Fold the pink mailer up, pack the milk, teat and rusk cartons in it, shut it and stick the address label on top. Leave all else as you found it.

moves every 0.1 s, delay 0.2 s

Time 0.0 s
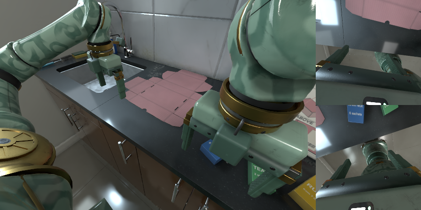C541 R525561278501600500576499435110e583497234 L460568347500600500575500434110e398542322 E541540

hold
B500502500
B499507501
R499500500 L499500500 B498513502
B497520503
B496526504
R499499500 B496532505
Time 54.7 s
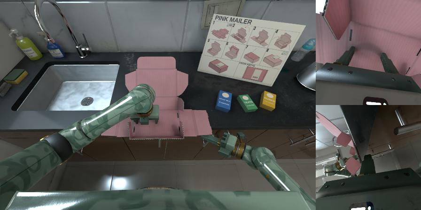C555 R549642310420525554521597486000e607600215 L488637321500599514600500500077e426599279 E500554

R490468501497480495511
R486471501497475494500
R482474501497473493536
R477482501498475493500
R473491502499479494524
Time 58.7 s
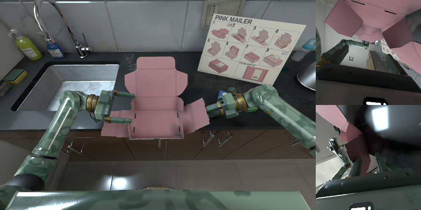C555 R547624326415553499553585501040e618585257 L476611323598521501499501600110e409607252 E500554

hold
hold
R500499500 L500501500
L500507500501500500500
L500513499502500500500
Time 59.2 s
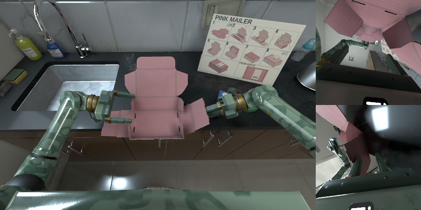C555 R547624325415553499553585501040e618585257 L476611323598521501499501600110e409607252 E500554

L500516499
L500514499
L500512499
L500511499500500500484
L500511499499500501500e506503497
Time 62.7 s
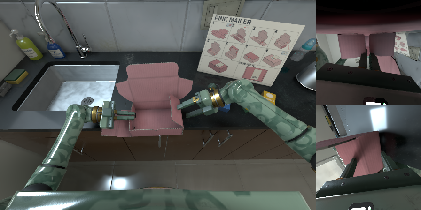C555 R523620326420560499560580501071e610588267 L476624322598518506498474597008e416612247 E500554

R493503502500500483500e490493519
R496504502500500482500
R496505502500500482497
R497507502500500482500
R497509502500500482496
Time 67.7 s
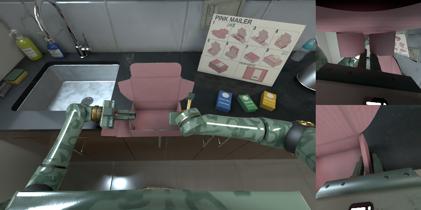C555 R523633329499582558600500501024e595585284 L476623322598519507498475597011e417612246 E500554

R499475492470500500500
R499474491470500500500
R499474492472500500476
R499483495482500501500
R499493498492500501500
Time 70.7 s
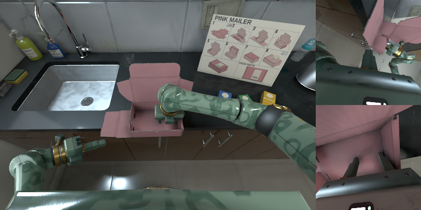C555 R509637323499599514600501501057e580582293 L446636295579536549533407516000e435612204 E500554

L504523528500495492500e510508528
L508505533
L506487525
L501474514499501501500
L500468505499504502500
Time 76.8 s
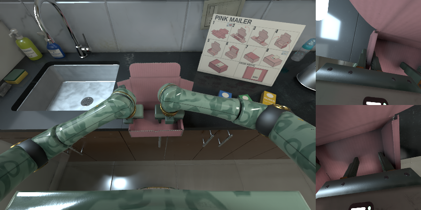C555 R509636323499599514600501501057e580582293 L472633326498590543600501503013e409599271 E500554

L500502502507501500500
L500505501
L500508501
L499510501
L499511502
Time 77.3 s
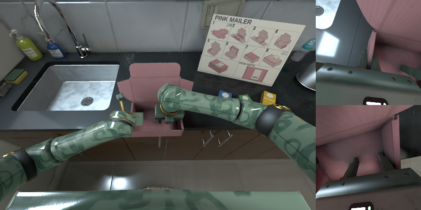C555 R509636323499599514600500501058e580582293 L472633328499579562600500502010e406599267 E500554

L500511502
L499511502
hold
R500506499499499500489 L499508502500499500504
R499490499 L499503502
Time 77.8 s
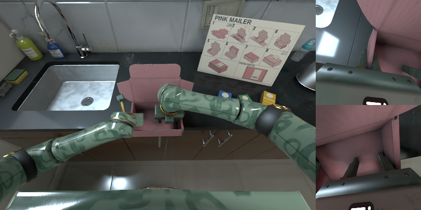C555 R509636323499599515600501501058e580582294 L472635328499579561600500502010e406599268 E500554

R498471499499499500485 L500497501501500500494
R499454501 L500496501502500500486
R505449500500499500497e508472513
R521457501501499503500
R537469503502499506500 L500499502
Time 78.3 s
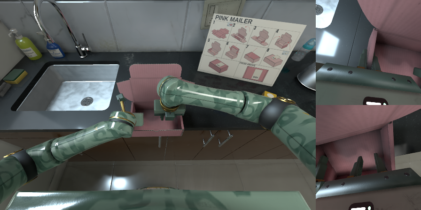C555 R509623322499599514600501503030e582573297 L473633327499579561600500502009e406600266 E500554

R546477503503499508500 L504499515500500500500
R548482503503498508500 L507499529e510493519
R543486503503498507500 L508499537500501500500e512490523
R534489503502499505500 L508499535e512491520
R519494501501500503500 L505499521
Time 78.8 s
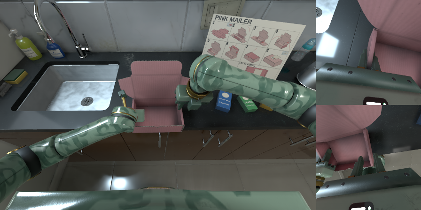C555 R527609323487598518599512505030e602569290 L474633334499579562600500502009e409598271 E500554

R507498499 L501499507
hold
hold
R500500500
hold
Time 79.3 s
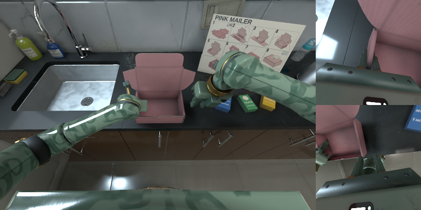C555 R536606324482596520598517506030e612568282 L476633343499579562600500501009e412596276 E500554

L500500499
L500500498
hold
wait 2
L500501500500500500515
L500500499498500500500
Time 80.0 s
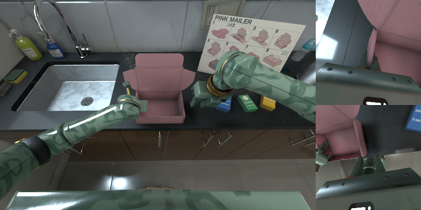C555 R536606324482596520598517506030e612568282 L476633343499579562600500501009e412596276 E500554

L500492496488500500500
L501482493477500499500
L501476492471500499500e516484526
R500500500 L501475491469500500500e517477531
L501473491469500500500e515470533
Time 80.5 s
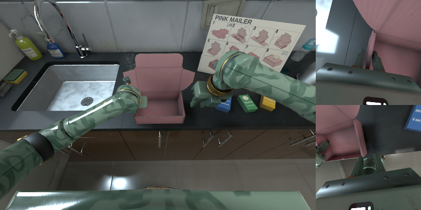C555 R536606324482596520598517506030e612568282 L476629341500590543600499501024e416593282 E500554

L501474491472500500476
L501482494482500500500
hold
hold
hold
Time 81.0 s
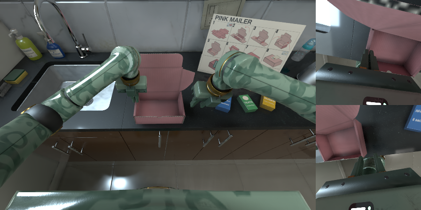C555 R536606324482596520598517506030e612568282 L476618337500600501600500501000e421581294 E500554

hold
L500506500
L501512501
L501515501499500500500
L501513501
L499511500500500500500
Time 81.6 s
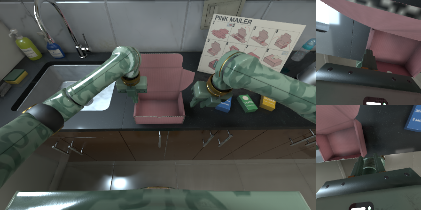C555 R536606324482596520598517506030e612568282 L477621338500600500600500501000e422582293 E500554

L499511500
L499511500
hold
hold
R519502513500505498512 L497492500500500499500
R539503525500511495528 L493475500500500497511e487489504
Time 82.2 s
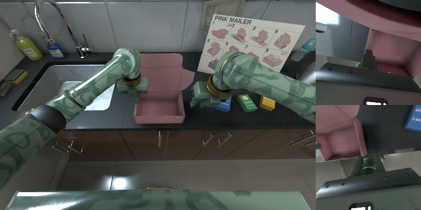C555 R536606325482596520598517506030e612568283 L477622339500600500600500501000e422583294 E500554

R551502530500515494500 L487464497503501489500e473493495
R554503529500516494515 L479465492505502481522e462504481
R554503529500516494500 L473471490506502476500e459515469
R554504531500516494514 L472477491506502474512e463520462
R555505532500515493500 L472479492505502473500e469519460
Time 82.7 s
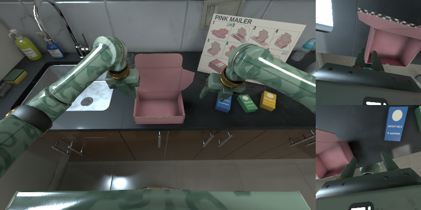C555 R559608338495597522598509484073e618564278 L470608336520598505598480498022e407583287 E500554

R552508529500514494500 L473477492504501473506e475516462
R534519519501510496500 L478478496499497476500
R516529508501505497500 L486480502491493479500
R505522503 L496484507483490484500
R501508501501500499503 L503488511478489488500
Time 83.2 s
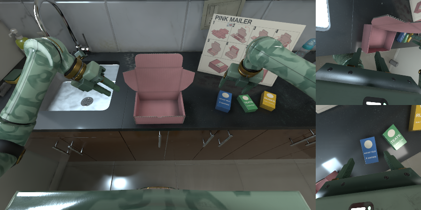C555 R581613351508597521593501462087e618563278 L458597333559580510581441497040e397589272 E500554

L506490512477489491500e504488517
R500500499500500500500 L506490512477488492500
R500500499 L507490512477488492500
L507490513477488491500
L507490513477488491500
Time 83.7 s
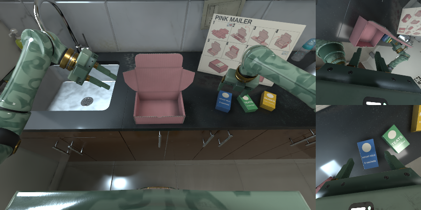C555 R583619352510597522592500461090e617566278 L459591338575566496563431537040e396583278 E500554

L507490513477488491500
L507490513477488491500e509495510
L507489514477489492500e510496509
L507490514478489492500
L506490514478488492500
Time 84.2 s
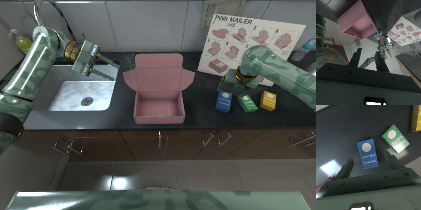C555 R583619352510597522592500461090e617566277 L462585346586549488540449576040e399578285 E500554

L506489514477488491500
L506489515477488491500
L506490515477488492500
L506490515478488492500
L505491513481490492500
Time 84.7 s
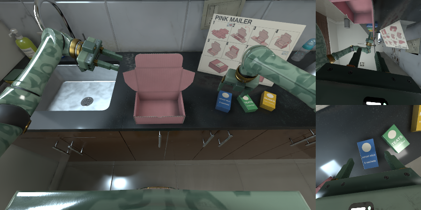C555 R583619352510597522592500461090e617566277 L466579355595528491513487598040e404576289 E500554

L504493510484492494500
L502496506491495497500
hold
hold
hold
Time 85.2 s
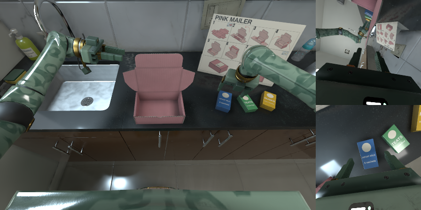C555 R583619352510597522592500461090e617566277 L468576360599517498499515599040e405576290 E500554

R499514501500500500492
R499528502500500500489
R500533502
R500529501
R500523500
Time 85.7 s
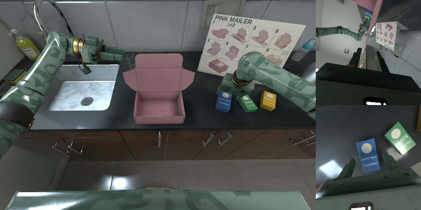C555 R582626353509597521592500461079e616568278 L468576360599517498499514599040e405576290 E500554

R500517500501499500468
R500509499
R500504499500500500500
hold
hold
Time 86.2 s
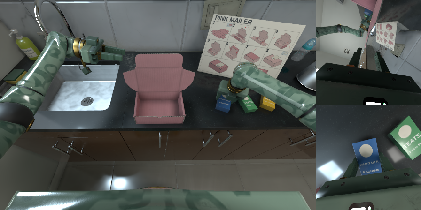C555 R583635353509597522592500461058e614573277 L468576360599517498499514599040e405576290 E500554

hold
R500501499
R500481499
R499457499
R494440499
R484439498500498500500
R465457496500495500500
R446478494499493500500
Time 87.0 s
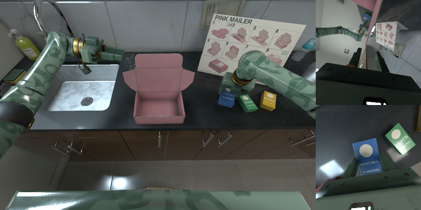C555 R581620353509597522592500461060e616567278 L468576360599517498499514599040e404576290 E500554

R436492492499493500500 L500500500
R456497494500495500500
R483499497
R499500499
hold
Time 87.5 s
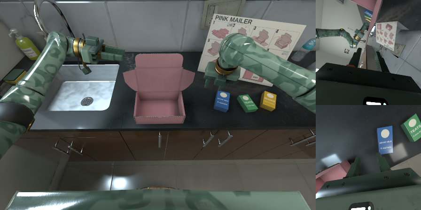C555 R557608349508597523596499471047e608564288 L469576360599517498499514599040e405576290 E500554

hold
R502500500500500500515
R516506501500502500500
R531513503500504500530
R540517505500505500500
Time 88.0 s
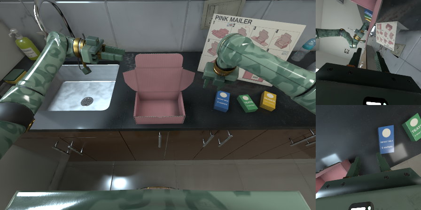C555 R557608350507597523596500472049e608564288 L468576360599517498499514599040e405576290 E500554

R542518505500505500511
R537515504500504500500
R530512503501503500500
R518506502501502500500
hold
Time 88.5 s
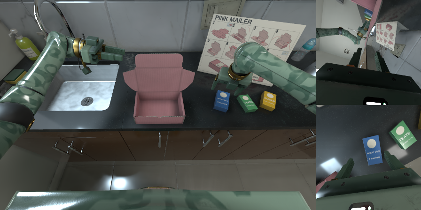C555 R576617352509597522593500464090e615566280 L468576360599517498499514599040e405576290 E500554

hold
hold
R499515500500500500492
R499529501500500500490
R500533501
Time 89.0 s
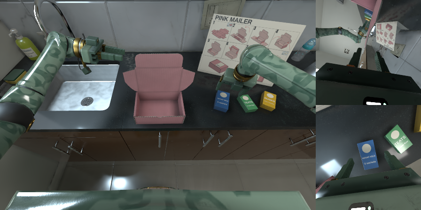C555 R581618353509597522593500462090e616566279 L468576360599517498499514599040e405576290 E500554

R499529500500499500500
R499523499
R500517499500500500468
R500509500
hold
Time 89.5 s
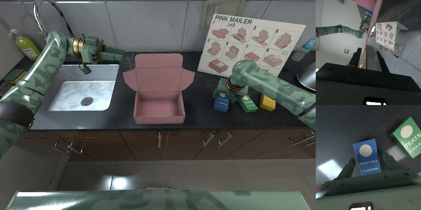C555 R580634354509597522593500463066e612573278 L468576360599517498499514599040e405576290 E500554

hold
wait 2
R501501499
R500481499
R499457499
R494440499500499500500
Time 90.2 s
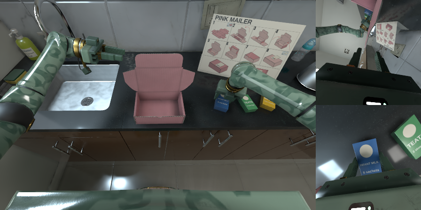C555 R580632353509597522593500463058e613572278 L468576360599517498499514599040e405576290 E500554

R486439498500498500500
R466457496500496500500
R447477493500494500500
R436491492500492500500
R434497491500492500500
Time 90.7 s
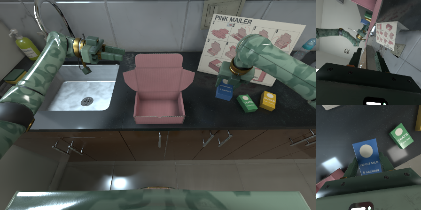C555 R567609352508597523595500468058e612564284 L468576360599517498499514599040e404576290 E500554

R434500491500492500500
R434500491500492501500
R434500491500492501500
R434501490500492501500
R434500490500492501500e452505516
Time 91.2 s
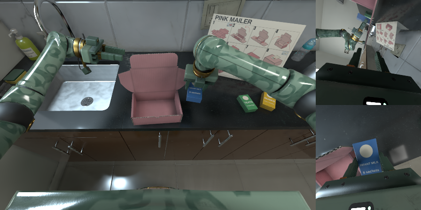C555 R531608347505597524598499483058e592565297 L468576360599517498499514599040e405576290 E500554

R434500491500491501500e449505513
R434500491500491501500e447503510
R438502491500492501500
R454512492500495501500
R473521495501497500500
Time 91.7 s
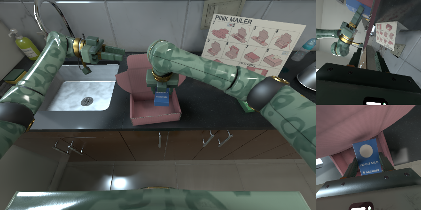C555 R496609341501597523600500498058e565566304 L468576360599517498499514599040e405576290 E500554

R489516498
hold
hold
hold
hold
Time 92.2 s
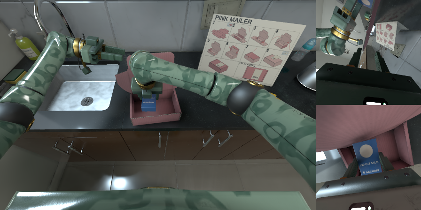C555 R489615340500597524600500501058e558569302 L468576360599517498499514599040e405576290 E500554

hold
R501500500
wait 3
R496511498500497500500
R492523497500494500500
R489529497500493501500
R489529497500493501500
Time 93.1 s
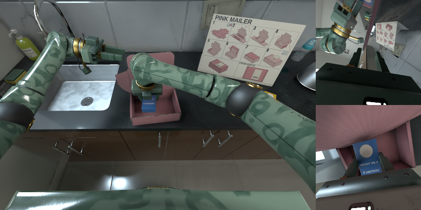C555 R488619340500597524600499504058e558571302 L468576360599517498499514599040e405576290 E500554

R492526498500495500500
R496521498500497500500
R499516499
R500511499501499500516
R500506499
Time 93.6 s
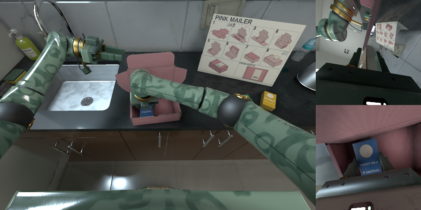C555 R484633339497597523599500512058e553578298 L468576360599517498499514599040e405576290 E500554

hold
hold
hold
hold
hold
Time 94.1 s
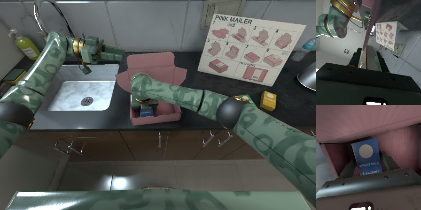C555 R484635339497597524599499513074e553579297 L468576360599517498499514599040e405576290 E500554

R500478500
R502455500
R510446501
R522450502
R539465504
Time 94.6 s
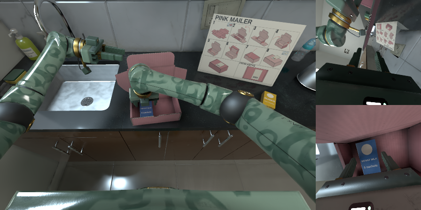C555 R486620339497597524599500513074e557573301 L468576360599517498499514599040e405576290 E500554

R554482504500500500500
R561494504
R563498504500500500503
R563499504
R563499504
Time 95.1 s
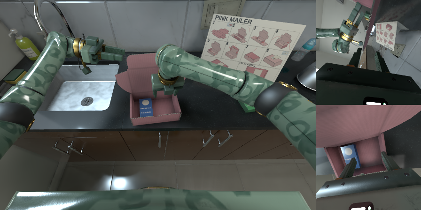C555 R509611341496597525599501513075e576569301 L468576360599517498499514599040e405576290 E500554

R563500504499499499500e545500477
R562499504e541500475
R561499504500500499500
R561499504
R562499504500500499500
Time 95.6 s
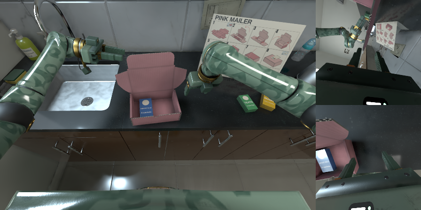C555 R545610345496597524599501514077e606568287 L468576360599517498499514599040e405576290 E500554

R562499504
R561499504
R560499504500499499503
R561499504
R561499504
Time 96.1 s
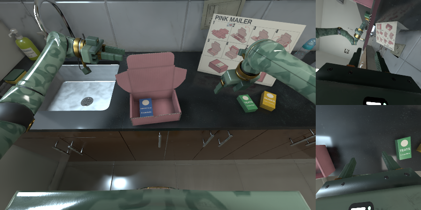C555 R579610348496597525599500515080e622563273 L468576360599517498499514599040e405576290 E500554

R561499504501500500500
R556503504
R538516502
R517527501
R505521500
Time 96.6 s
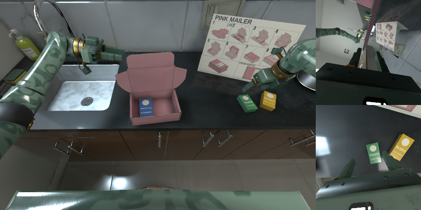C555 R608613350495597525599501515080e628561265 L468576360599517498499514599040e404576290 E500554

hold
hold
hold
R499500500
hold
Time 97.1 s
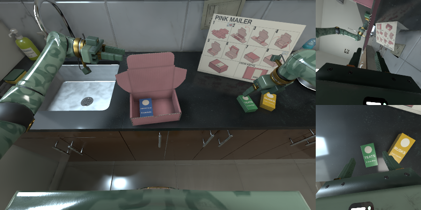C555 R609619350496597525599500515080e627562264 L468576360599517498499514599040e405576290 E500554

R500507500500500500492
R501521499
R501530499500500500492
R501530500
R501525500
R501519499
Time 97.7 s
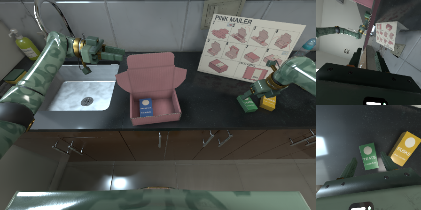C555 R610628350496597525599500515070e625567265 L468576360599517498499514599040e405576290 E500554

R500512499500500500468
R500505499
hold
hold
hold
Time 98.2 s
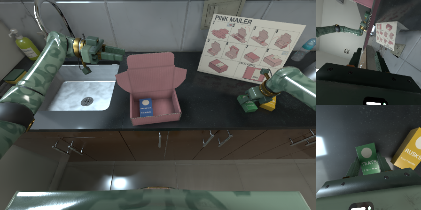C555 R610635350496597525599500515047e624569265 L468576360599517498499514599040e405576290 E500554

hold
R500489500
R499467500
R497447500
R491439498
R477448498
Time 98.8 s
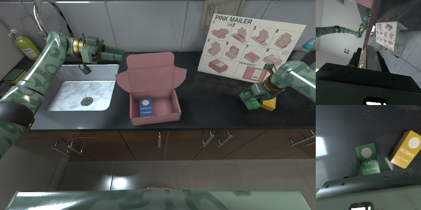C555 R609623350496597526599500515046e626564264 L468576360599517498499514599040e405576290 E500554

R456468497
R441486496
R435495496500501500500
R434499496
R434501495
